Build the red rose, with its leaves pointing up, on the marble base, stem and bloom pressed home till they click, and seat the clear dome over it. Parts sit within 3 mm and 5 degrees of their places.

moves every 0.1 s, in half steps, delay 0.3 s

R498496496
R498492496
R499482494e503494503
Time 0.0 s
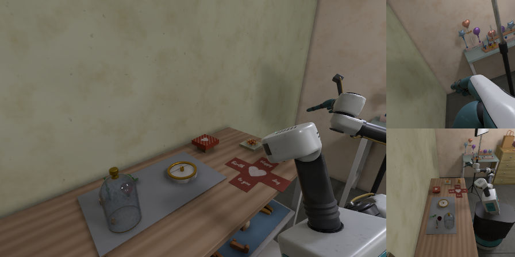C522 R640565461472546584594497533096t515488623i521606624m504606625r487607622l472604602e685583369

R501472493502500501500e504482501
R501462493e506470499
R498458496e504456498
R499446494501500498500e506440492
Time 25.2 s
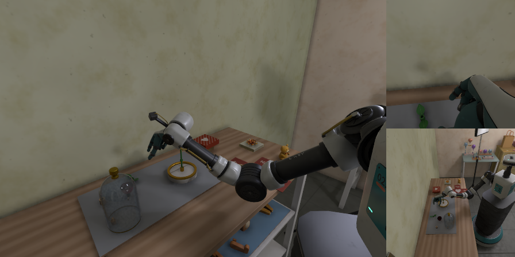C522 R445602429446582484472501596034t515513624i515580626m507544574r490540566l479539560e541598377

R472540493
R484522495
R494510498500500500500
hold
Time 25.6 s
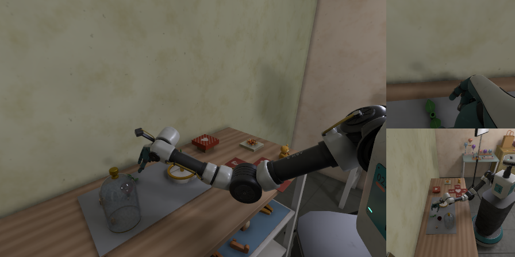C522 R435614427448584485473501596034t515513624i515580626m507544574r490540566l479539560e536595373

hold
hold
R494512495502500501500t500498500i500503500
R485530490
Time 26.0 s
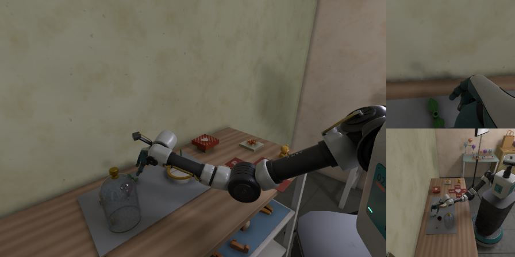C522 R434616427448584485473501596034t515513624i515580626m507544574r490540566l479539560e535595373

R480540486
R482538488
R486530491
R491518492t500501500
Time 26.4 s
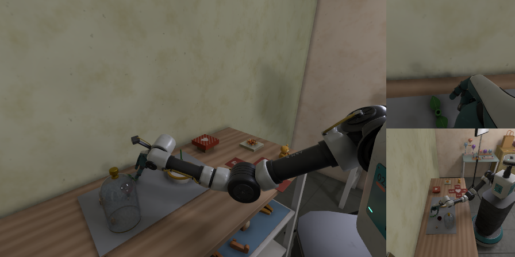C522 R431621426448584485473500596037t515511624i515583626m507544574r490540566l479539560e534594372

R485506496502496501500t500506500i500496500r500500499l500500499
R481500495500492500500t500504500r500501500l500499500
R479496494500492500500t500503500i500496500
R482494490500492500500t500503500i500497500
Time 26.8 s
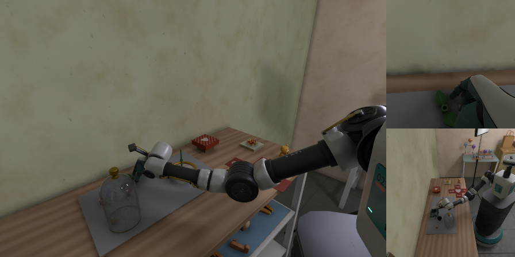C522 R428627425448584485472500596035t515513624i515582626m507544574r490540566l479539559e532591371

R486496486500490500500t501508499i501493499m500500498r500500498l501501498
R491494485502490501500t500504500i500494500m500500501r500499500l501501500
R503496497t500503500
R512496510t500502500i500496500m500500501l500500501
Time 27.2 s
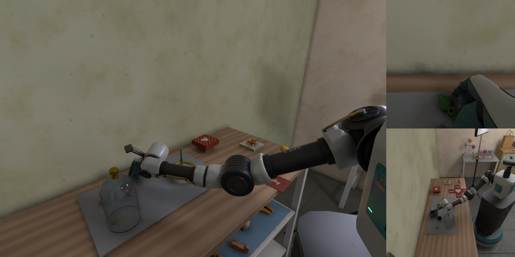C522 R424627424449584481466500594027t515518624i515577626m507544574r490541566l479539559e529586372

R519496518i500498500
R517496514t500503500i500495499
R511496506t500501500i499500500
hold
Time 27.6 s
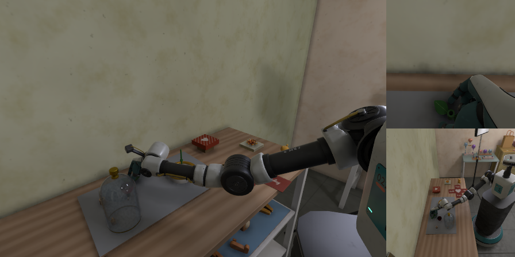C522 R425627425449584480463500593020t515522624i515571626m507543574r490540566l479539559e530588373

hold
R502496494500504500500i500499500
R502498491500508500500t500504499i501494499r500501499
R502500488500510500500t500502500i500498500r500501500
R502500488500510500500t500503500i501496499
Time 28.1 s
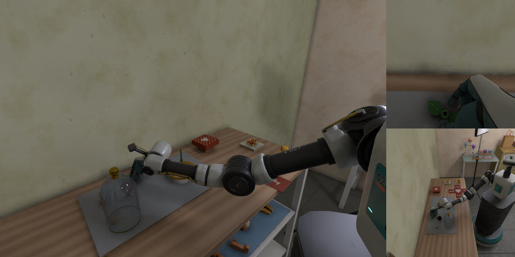C522 R426627426449584480464500593019t515523624i515571626m507543574r490540566l479539559e531588373

R502498491500508500500t500500501i500501501
Rt500502500i500496500
Rt499500500i499501500
Rt500505500i500494500
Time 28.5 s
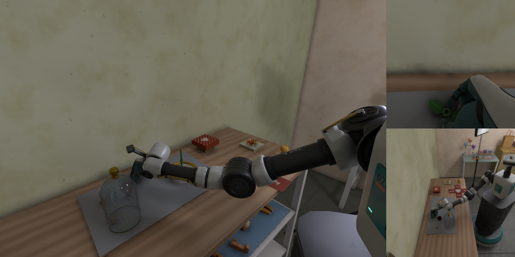C522 R426628424448584484470500595014t515525624i516567625m507543574r490541566l479539559e531589371

hold
Rt500504500
Rt500504500i501494500
Rt500504500i501494500
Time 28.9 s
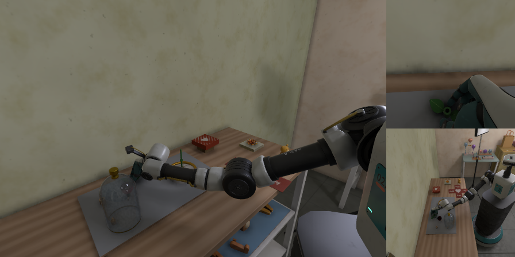C522 R426628424448584484471500596011t515528624i515565626m507543574r490541566l479539559e531589371

Rt500504500i501494500
Rt500501500i500497499
Rt500505498i500494497m500500499r500500499l500500499
Rt501510497i501490496m500500497r500500497l500500497
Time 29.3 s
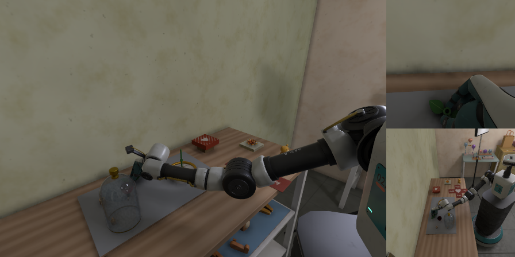C522 R426628424448584484471500596004t515532625i516559626m507543574r490541566l479539559e531589371

Rt501512496i502489496l501500497
R503494497m500500497r500500497
R503484497m500500497r500500497l501501498
R503470497m500500497l500500498
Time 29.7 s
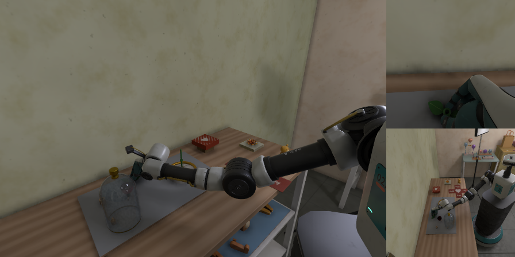C522 R426628425448584484471500596003t515532624i516557625m507544572r490541564l479539558e531589371

R503444497m500500497r500500497l500500498
R506422499500498500500m500500497r500500497l500500498
R530418504
R559428510500496500500m500500497r500501497l500501498
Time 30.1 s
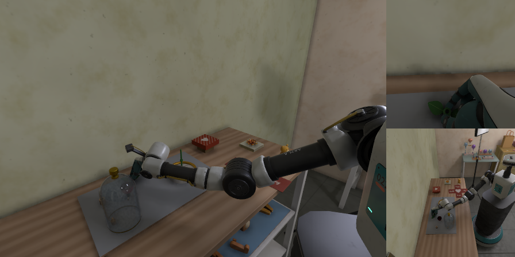C522 R426624424448584484471500596002t515533624i516557625m507544569r490540561l479540555e531589371

R587442514
R600446517498496499500
R607450518498496499500m500501498r499501499l500501499
R607450518500494500500
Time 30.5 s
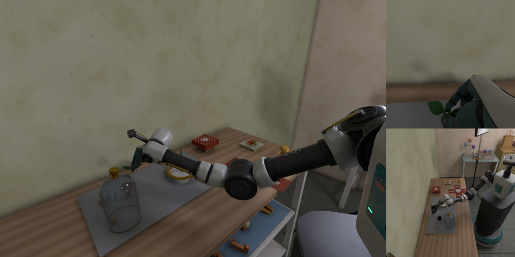C522 R434609426448584483469500595003t515533624i516557625m507544565r491541558l479540553e536595374

R607452518
R607454518498496499500t502511497r500501499
R606454519498496499500
R601454518500494500500
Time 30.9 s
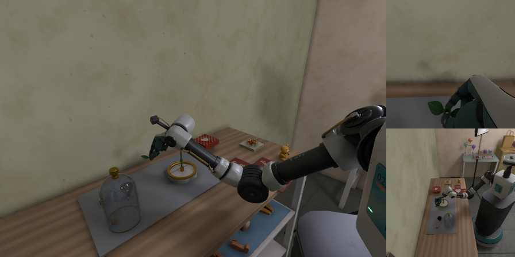C522 R453601430448584482467500594003t515533624i516557625m507545563r490542557l478541552e547602381

R582466513
R561482508500496497500
R532502503
R511516499
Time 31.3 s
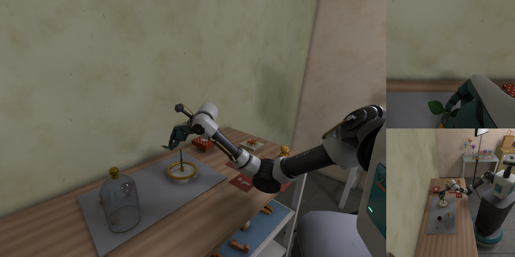C522 R476591434449584481464500593003t515533624i516557625m507545563r490543556l478541551e569604399

R501514498
hold
hold
hold
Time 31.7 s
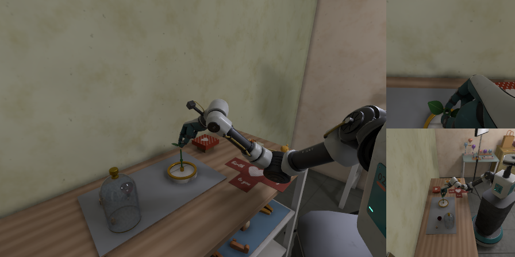C522 R482592435450584480463500593003t515533624i516557625m507545563r490543556l478541551e576604403

hold
R500502497
R498506499
R498510499
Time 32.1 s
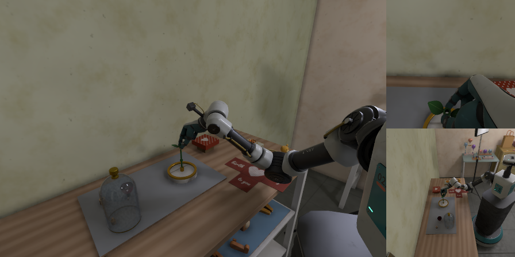C522 R482593435450584480463501593003t515533624i516557625m507545563r490543556l478541551e576604403

R500512500
R501512498
R501510498
R500504497
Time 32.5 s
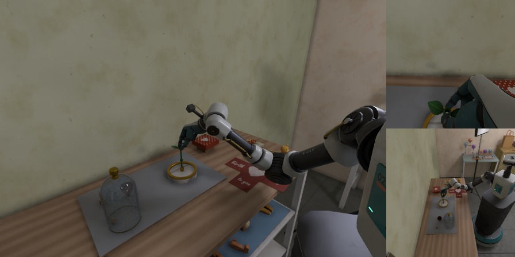C522 R482595435450584480463500593003t515533624i516557625m507545563r490543556l478541551e577605402

hold
hold
R503496497
hold
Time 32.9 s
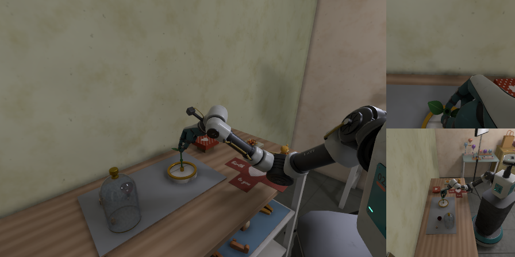C522 R482597436450584480463501593003t515533624i516557625m507545563r490543556l478541551e577605402

R503500497
R501508498
R501520498
R500530497
R501534496
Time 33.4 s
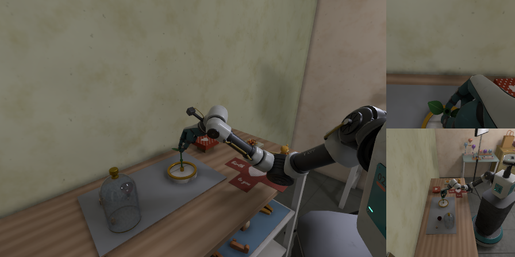C522 R482598435450584480463500593003t515533624i516557625m507545563r490543556l478541551e578606402

R503528497
R501522498
R501514498
R500510497t501506499i501495499
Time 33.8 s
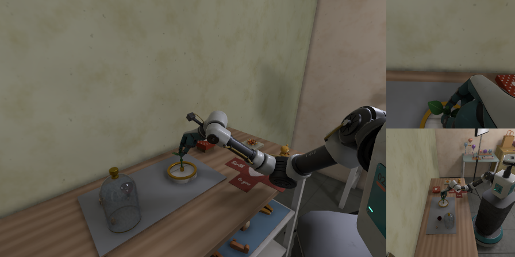C522 R482604435450584480463501593003t515533624i516557625m507545563r490543556l478541551e581608400

Rt499500500i500499500
Rt500498500i500502500
Rt500496500i499504500
Rt500494500i499508500m500500502r500499502l500499502
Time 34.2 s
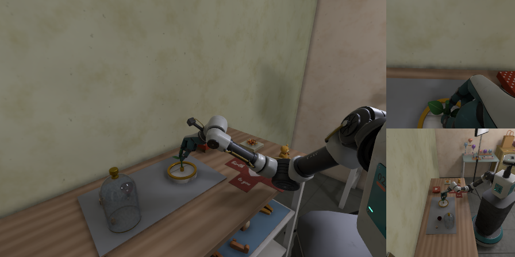C522 R482608436450584480463501593003t515533624i516558626m507545563r490543556l478541551e581609399

Rt500494500i499508500m500500504r500497503l500499504
Rt500498500i499505500m500499504r500498506l500499503
Rm499499507r500499504l501499505
Rr500500503l501499504
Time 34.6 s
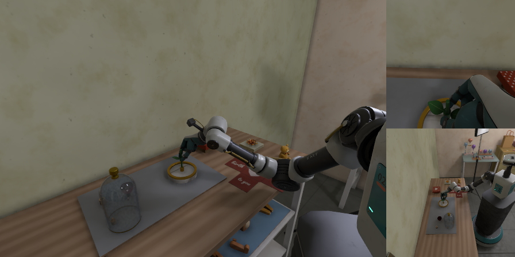C522 R482608436450584480463501593011t515528624i516563626m507545564r490542557l478541552e581609399

Rm500501504r500500502l501499504
R504490498m500500502r500500502l500500502
R506480499m500500502r500500502
R507460498500498500500r500500502l500500501
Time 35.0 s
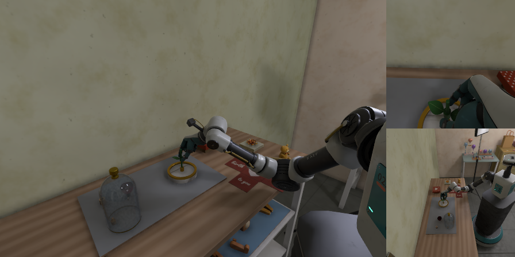C522 R482608435450584480463501593013t515527624i515567626m506543571r490540562l479540557e581609399

R505436497m500500502r500500502
R483436486503494497500t500489500i500511499
R442462463505490494500t500482500i500518499
R412486443504488493500t500483500i500517500
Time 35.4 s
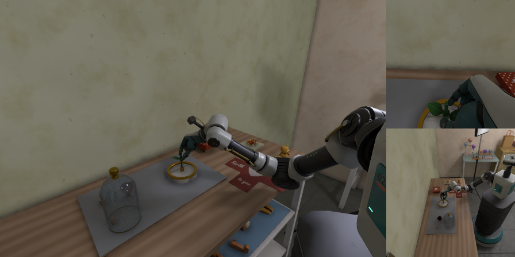C522 R483603436450584479462501593013t515527624i515567626m506544573r490540565l478539559e581606402

R401496435504488493500
R403500436505488494500i500503500
R404500437505488494500
R404504440505490494500
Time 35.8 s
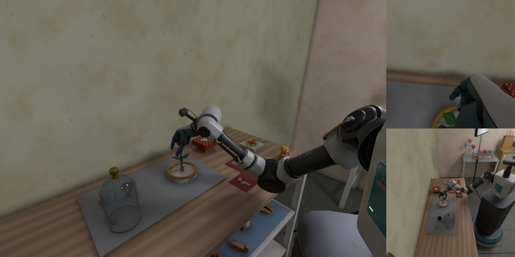C522 R470596428455586478456501590038t515510624i515584625m506544574r490540566l478539560e557606387

R406512441504490495500
R412522443504488495500
R424526451504490495500
R444522462504492495500
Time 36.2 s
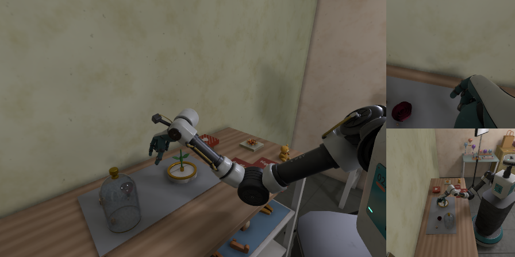C522 R450598416461589477449500586041t515508624i515585625m506544574r490540566l478539560e539599372

R465514474
R483504486502498501500
R495500493502498501500
hold
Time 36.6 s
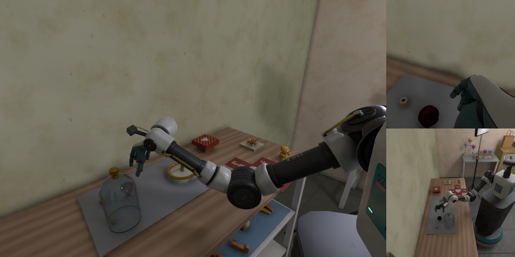C522 R436603407467591476443501582041t515508624i515585625m506544574r490540566l478539560e532593365

hold
hold
R498506496
R497516495
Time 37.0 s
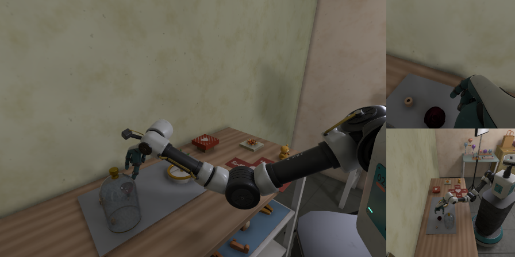C522 R434604406467591476442500582041t515508624i515585625m506544574r490540566l478539560e532593365

R491534492500502500500
R488544490
R487550487
R487542487
R490530490
